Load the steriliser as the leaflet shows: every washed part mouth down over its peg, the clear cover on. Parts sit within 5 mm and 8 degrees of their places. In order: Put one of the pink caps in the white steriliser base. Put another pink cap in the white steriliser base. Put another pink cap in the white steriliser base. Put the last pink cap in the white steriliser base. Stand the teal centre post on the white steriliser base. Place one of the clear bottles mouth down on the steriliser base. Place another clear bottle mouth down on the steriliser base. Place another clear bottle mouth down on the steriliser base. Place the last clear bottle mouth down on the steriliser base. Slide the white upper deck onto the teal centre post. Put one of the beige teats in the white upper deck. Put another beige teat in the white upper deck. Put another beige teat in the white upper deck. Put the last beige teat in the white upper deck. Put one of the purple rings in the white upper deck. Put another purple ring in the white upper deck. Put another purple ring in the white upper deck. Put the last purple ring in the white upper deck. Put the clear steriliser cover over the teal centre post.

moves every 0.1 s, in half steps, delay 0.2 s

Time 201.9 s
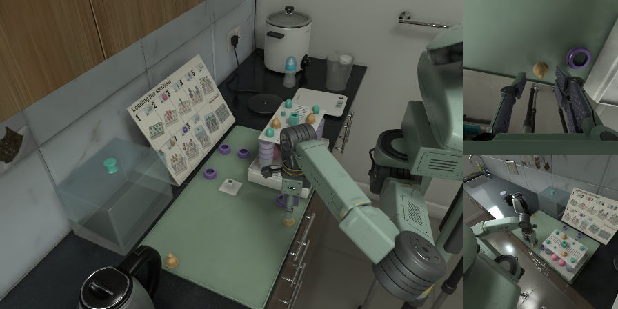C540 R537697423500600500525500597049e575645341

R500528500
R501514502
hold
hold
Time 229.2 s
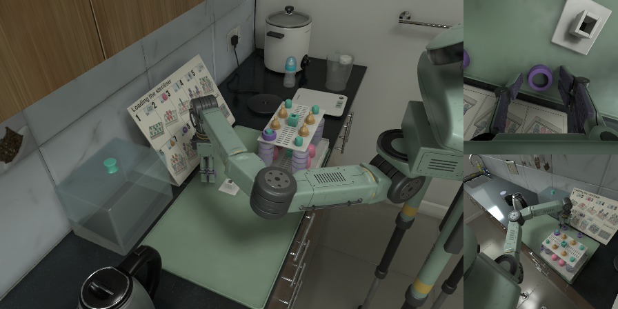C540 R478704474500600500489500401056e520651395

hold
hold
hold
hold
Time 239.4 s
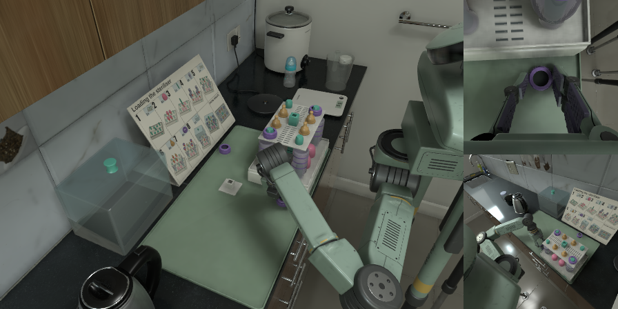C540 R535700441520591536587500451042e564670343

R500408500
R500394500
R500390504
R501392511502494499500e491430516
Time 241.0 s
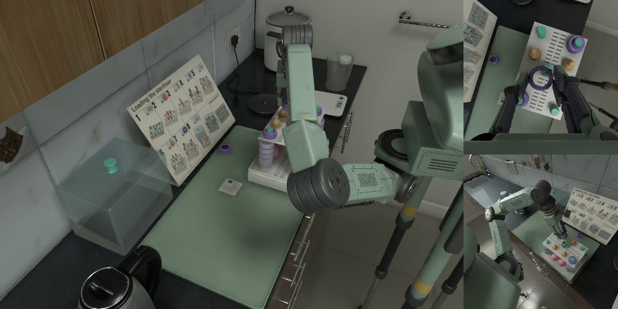C540 R542641489503592540600500492042e536627381

R512526594501486502500e451516599
R507534564500490500500e475510559
R505534534
R499522512
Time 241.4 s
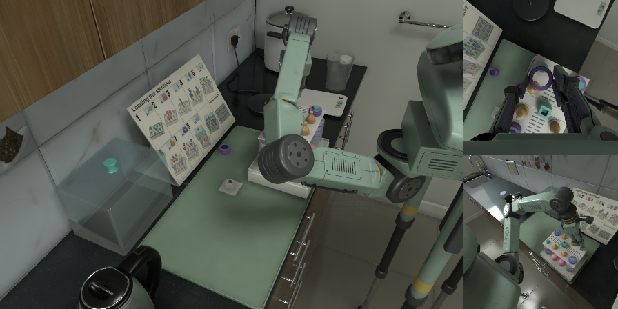C540 R544646505500592540600500501042e526629401

R499508503
hold
hold
R502510504
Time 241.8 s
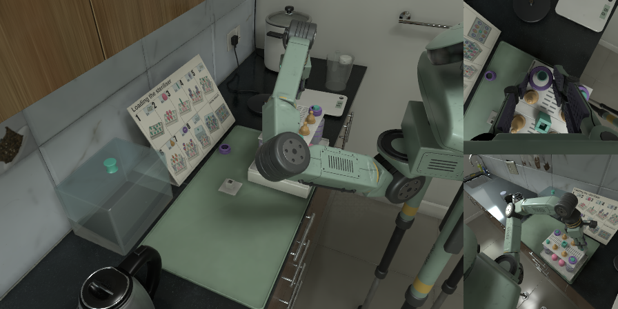C540 R544648507500591540600500501042e525630402

R505522509
R504528507
R501530502
R499528498
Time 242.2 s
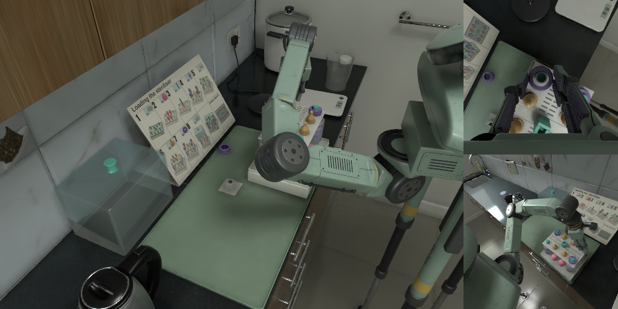C540 R545653508499592540600500501042e525631402

R502524499
R500514500
hold
hold
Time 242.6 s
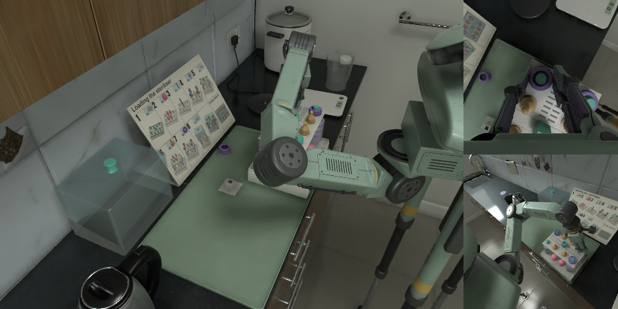C540 R545657508499591540600500501042e524633401

hold
R500500500500500500520
hold
hold
hold
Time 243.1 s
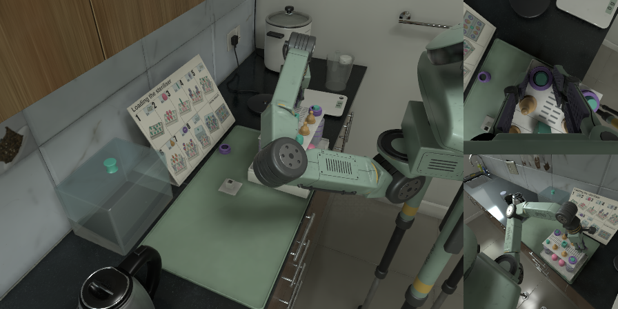C540 R545657508500591540600500501045e524633401

hold
hold
R500488500
R497466499
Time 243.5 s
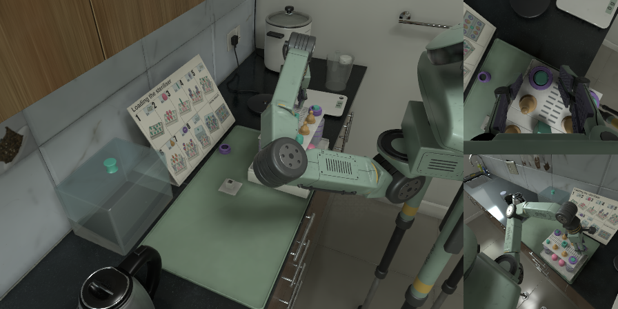C540 R545657508500591540600500501062e524633401

R482454501500496500500
R459458499498488501500
R434478499497480499500e504492503
R412506497496474500500e487522509
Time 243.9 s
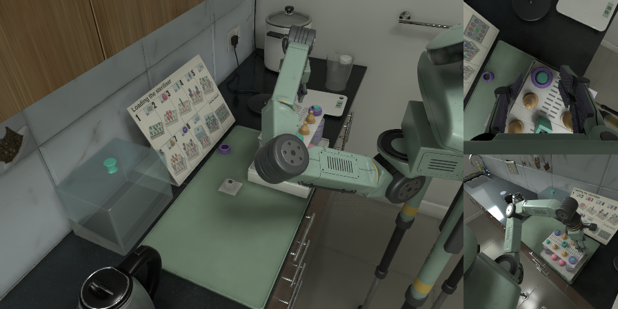C540 R542650508499592540600500504062e525629402

R402528499496468500500e484530509
R402542499495462498500e493514504
R406548498493460499500e498504501
R410550498493462499500
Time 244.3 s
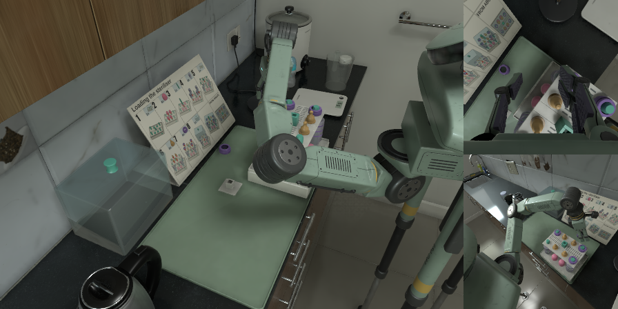C540 R521654507491593535596499528062e523633403

R417556497495462498500
R419564498495462498500
R426578497495462498500
R438590499495464498500
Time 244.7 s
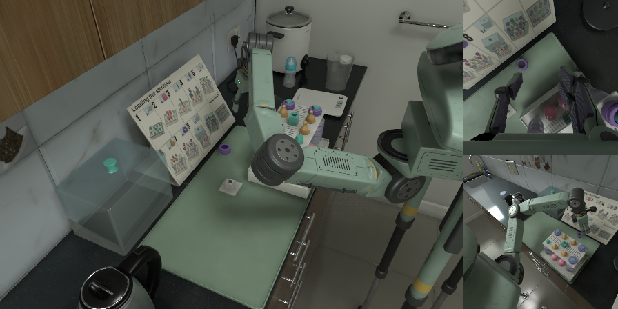C540 R505664507484595528586499551062e522635405

R452598499497470499500
R468600499497480499500
R481588499500490500500
R494566501
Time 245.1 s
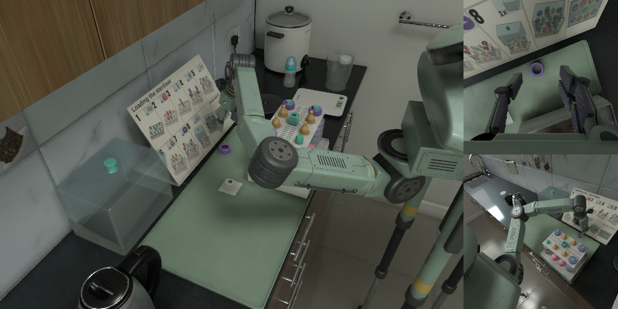C540 R491686507481596519571500571062e520641407

R500538500
R502516499
R500504500
hold
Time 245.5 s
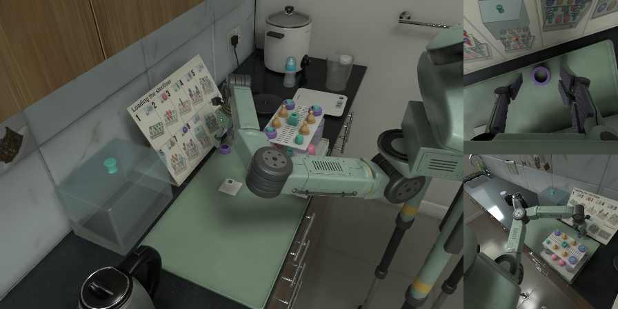C540 R491696507480596520570500571062e519645406

hold
R500514500
R500528500
R500532500
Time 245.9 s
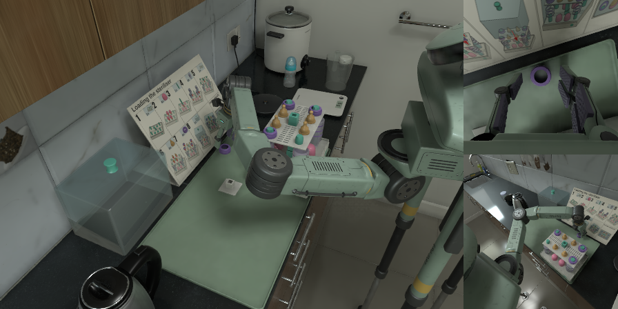C540 R491698507480596520570500571062e518646406

R500528500
R500516500e496514502
hold
hold
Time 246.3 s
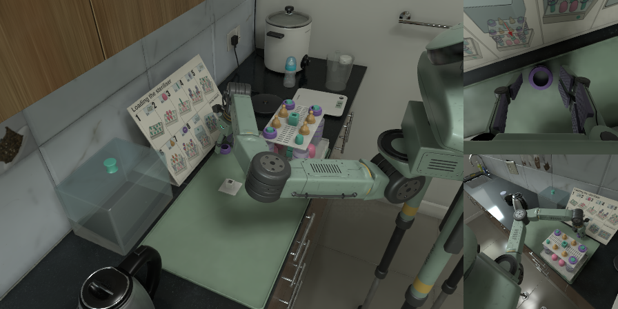C540 R490703507480596520570500572062e518649406

hold
R500500500500498500473
hold
hold
hold
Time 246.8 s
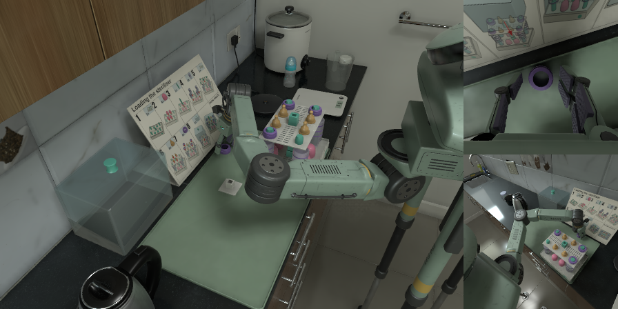C540 R490703507480596520569500572055e518649406

hold
hold
hold
hold
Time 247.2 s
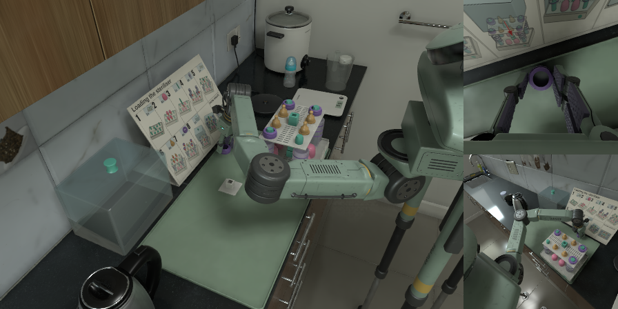C540 R490703507480596520569500572042e518649406

R500488500500500500504
R500468500
R503444496
R508420493
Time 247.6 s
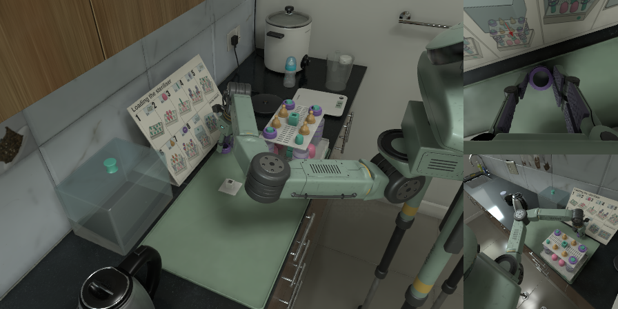C540 R491700507480596520569500572042e518648406

R516406487499502498500
R524400480497506499500
R530406472498510501500
R538410468500512500500
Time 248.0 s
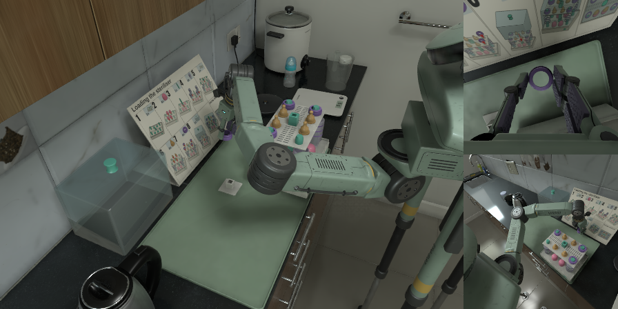C540 R494681504480596520571500571042e521638404

R545414462499512498500
R550418457499512498500
R557424454500514500500e521480464
R559430450499516498500
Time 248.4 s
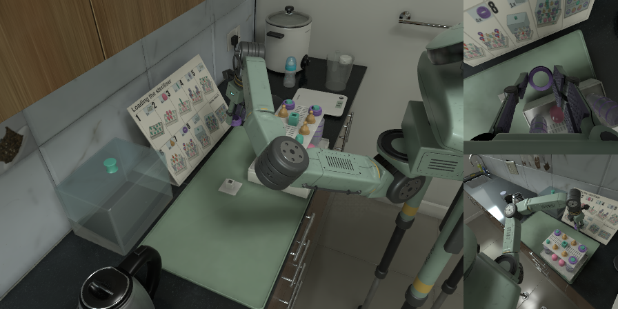C540 R503662496482596521577500564042e526631398

R562438446499516498500
R565442444499514498500
R571450441499514498500
R573462438499514498500
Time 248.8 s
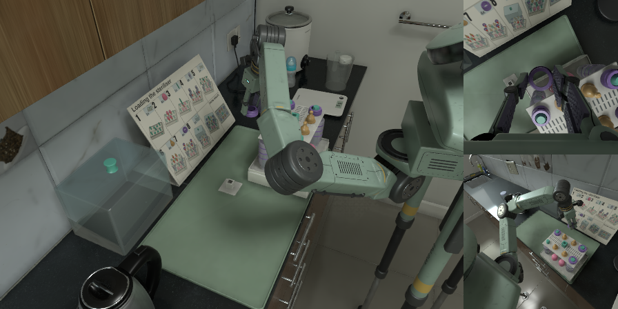C540 R518646483484596524584500554042e531628389

R576478434499514498500
R579498432497514499500
R578516433497514499500
R571526439498512496500
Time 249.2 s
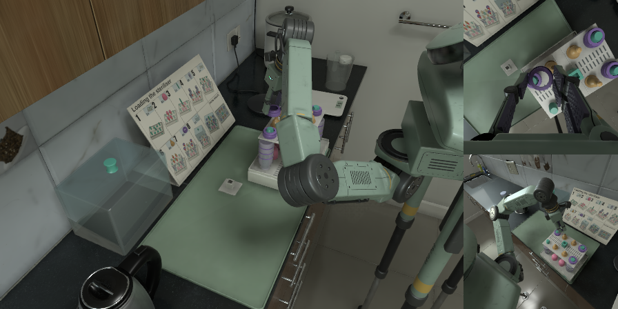C540 R533642471486596525589501546042e537629377

R558528451500508496500e533520448
R543526466e537508455
R525520480499502498500e522506474
hold
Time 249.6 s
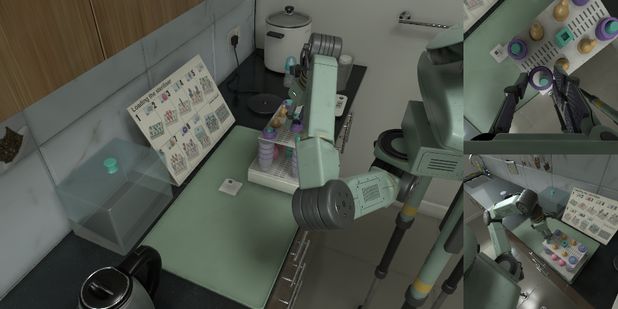C540 R546648460488596526591500541042e544633366

hold
R500500500
hold
R500506500
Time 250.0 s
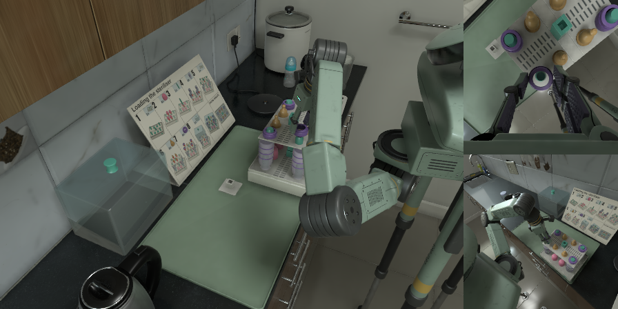C540 R547649459489596525592500540042e544634365

R498518501
R498526501
R500528500
R502528499
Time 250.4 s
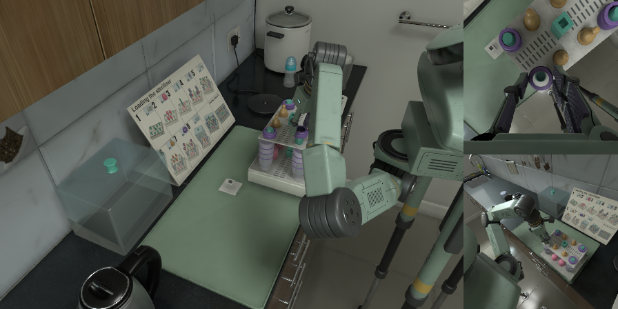C540 R547653459489596525592500540042e544636364

R500526500
R500518500
R500508500
hold
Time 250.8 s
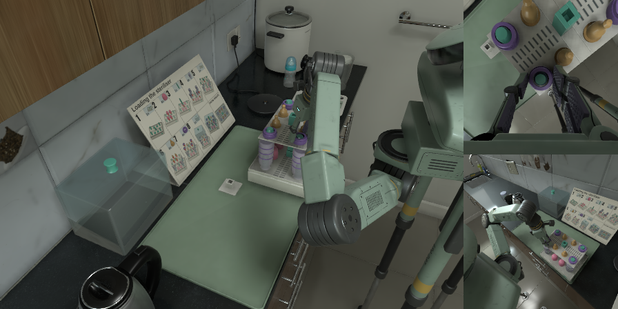C540 R547657459489596525592500540042e544639363

hold
R500500500500500500514
hold
hold
hold
